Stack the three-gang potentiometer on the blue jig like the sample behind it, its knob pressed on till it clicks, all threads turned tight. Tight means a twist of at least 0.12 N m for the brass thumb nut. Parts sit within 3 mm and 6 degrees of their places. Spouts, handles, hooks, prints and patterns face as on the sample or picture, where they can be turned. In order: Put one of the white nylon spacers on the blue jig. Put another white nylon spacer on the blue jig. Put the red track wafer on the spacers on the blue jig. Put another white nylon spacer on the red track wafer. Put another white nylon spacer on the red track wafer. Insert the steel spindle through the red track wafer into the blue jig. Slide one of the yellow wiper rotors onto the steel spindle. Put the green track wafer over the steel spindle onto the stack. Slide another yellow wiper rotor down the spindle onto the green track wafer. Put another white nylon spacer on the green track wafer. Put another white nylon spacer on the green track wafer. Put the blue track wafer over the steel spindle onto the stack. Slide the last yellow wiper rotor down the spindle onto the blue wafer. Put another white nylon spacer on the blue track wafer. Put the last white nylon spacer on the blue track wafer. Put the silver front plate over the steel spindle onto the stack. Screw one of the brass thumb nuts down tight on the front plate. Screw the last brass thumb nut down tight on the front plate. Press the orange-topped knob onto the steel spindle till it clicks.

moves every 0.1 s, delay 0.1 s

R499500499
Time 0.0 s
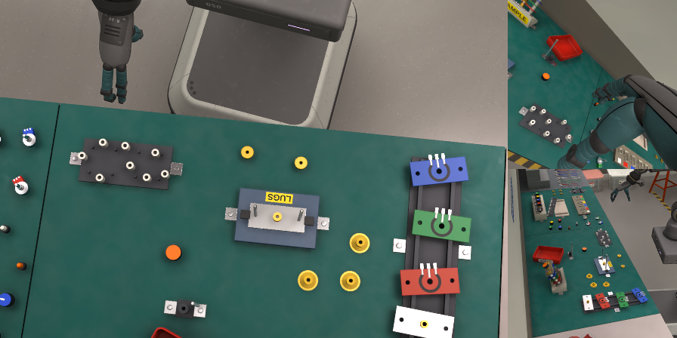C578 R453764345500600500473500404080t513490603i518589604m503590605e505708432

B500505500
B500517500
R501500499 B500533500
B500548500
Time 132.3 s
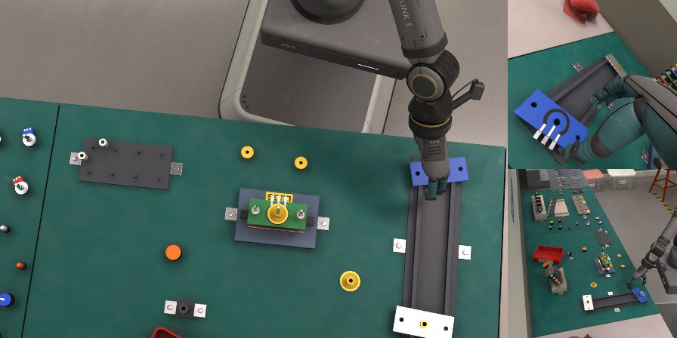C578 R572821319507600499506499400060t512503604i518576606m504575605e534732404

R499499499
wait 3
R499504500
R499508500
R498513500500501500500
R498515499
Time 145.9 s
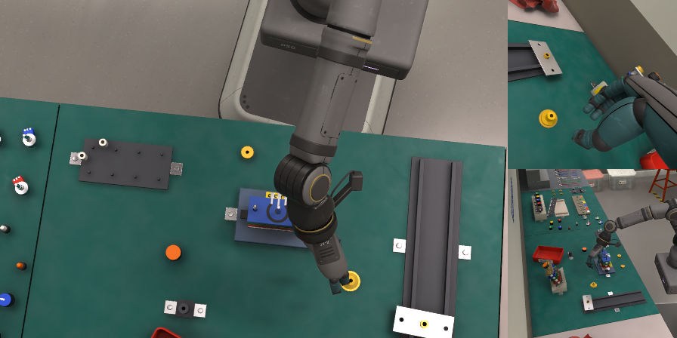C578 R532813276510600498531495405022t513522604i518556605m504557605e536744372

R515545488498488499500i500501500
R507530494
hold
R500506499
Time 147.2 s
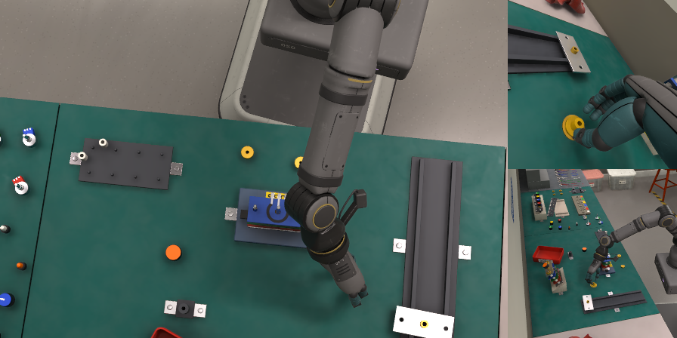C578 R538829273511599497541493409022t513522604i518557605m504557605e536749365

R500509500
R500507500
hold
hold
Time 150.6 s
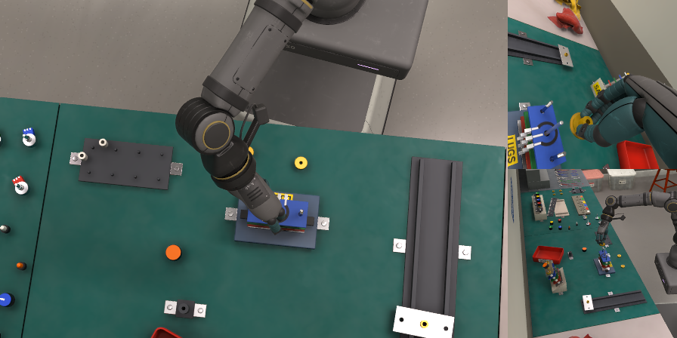C578 R504794298510600498555493417008t512528604i518548606m504550604e525738383

hold
R504503503501500500500
R509506506502500500500
R512509507t503508498
R511510507502500500500
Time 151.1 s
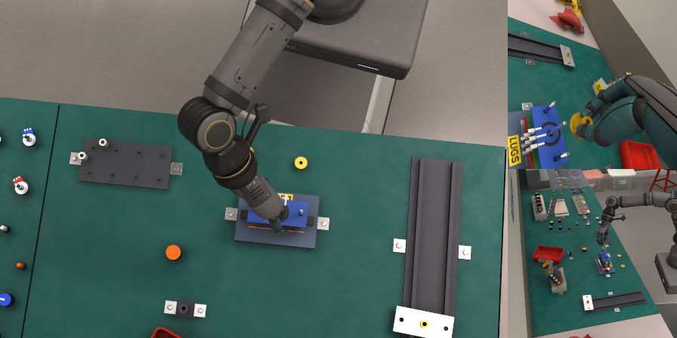C578 R505795299510600499555494417008t512528604i518548606m504550604e525737383

R508509504
R504508503
R502507501
R500507501
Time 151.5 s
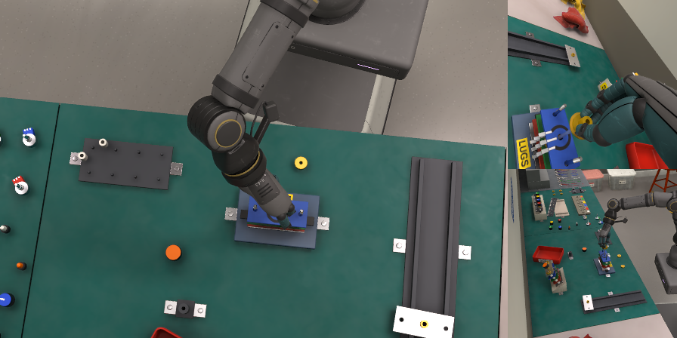C578 R508798300510600501555495417008t513528604i518548606m504550604e526737385

R500506500
R499507500
R500507500
R499509500
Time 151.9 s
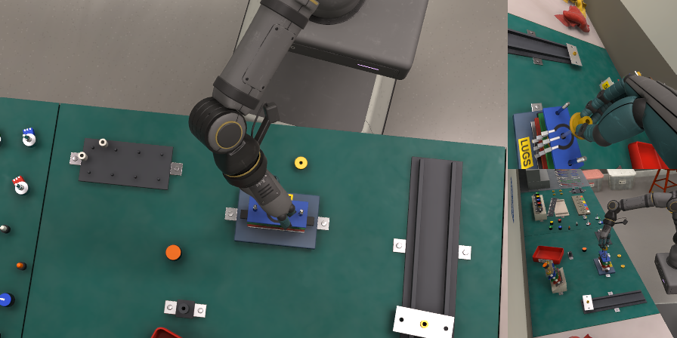C578 R508800300510600501555495417008t513528604i518548606m504550604e526737385

R500512500e503502495
R499515500
R500519500
R499521500
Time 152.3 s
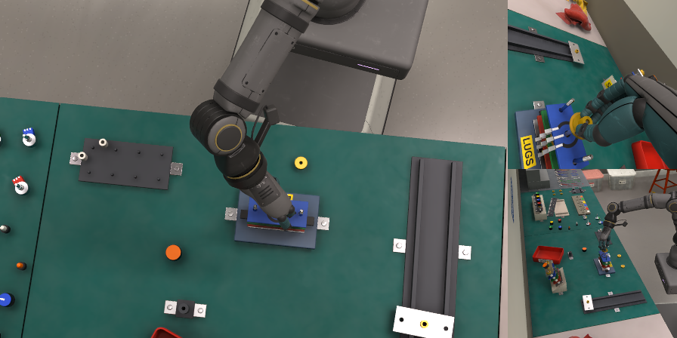C578 R508804301510600501555495417008t513528604i518548606m504550604e527737383

R500523500
R500523500
R500519499
R499516500
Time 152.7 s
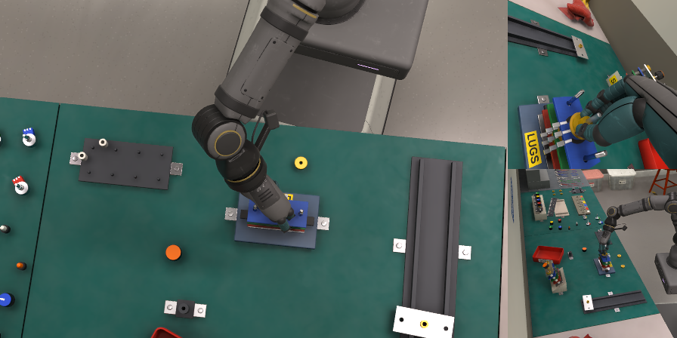C578 R508810301510600501555495417008t513528604i518548606m504550604e527738381

R499510500
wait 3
R499504500t502506498i500495498m500499499
Rt501502500i500498500m500499500
Rt500499500i500501500m500501500
R499501500t500498500i500502500m500502500
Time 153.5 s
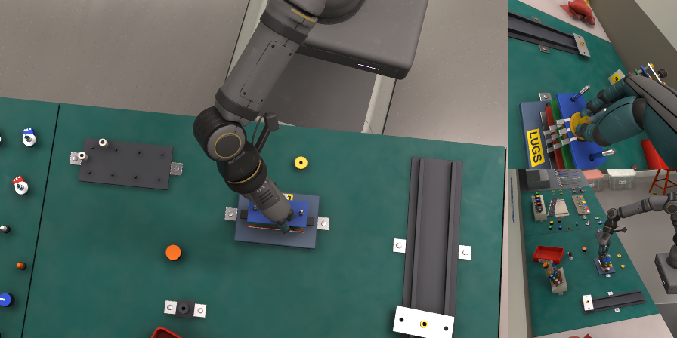C578 R508812300510600500555495417009t513528604i518549606m504550604e526739381

R499490500t500498500i500503500m500503500
R497475500t500497500i500503500m500503500
R489460504500502500500t500495500i500504500m500504500
R478453509500504500500t500497500i500505500m500502500
R460465516500508500500m500502501
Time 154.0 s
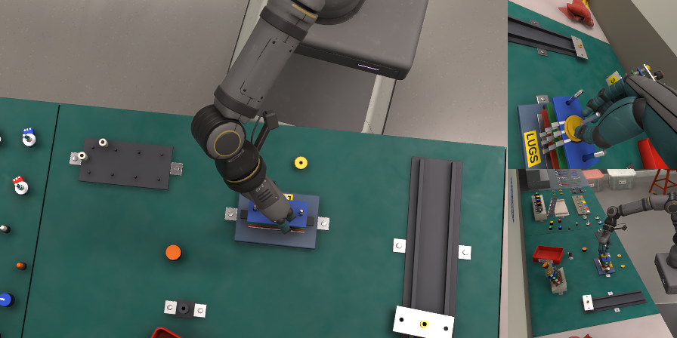C578 R507807301510600501555495417015t513525604i518552605m504553604e526738383

R445482522500510500500
R434498527499512500500
R430508529499512500500
R428513530499512500500
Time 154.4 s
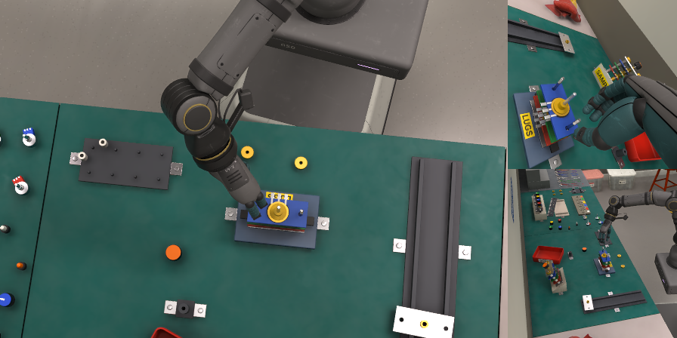C578 R494799306510600500548495412020t513523604i518556606m504555605e524737385

R428517530500512500500
R428519529500513500500e477512484
R429521529500513501500m500501500e475514483
R430522529499513501500e472517483
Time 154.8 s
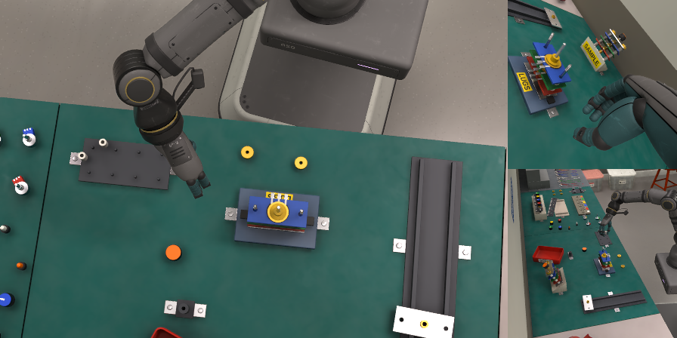C578 R470804316510599497535494406020t513523604i518556606m504555605e516740381

R431524529499513501500
R431526529499513501500
R432528528499513501500
R436530526500512501500
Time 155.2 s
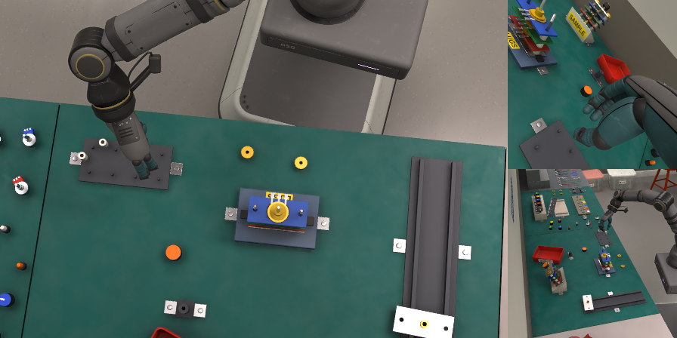C578 R449811325509599495522494403020t513523604i518556606m503556605e506746377

R443530524500511500500
R455530519500509500500
R466527514499508500500
R479520509
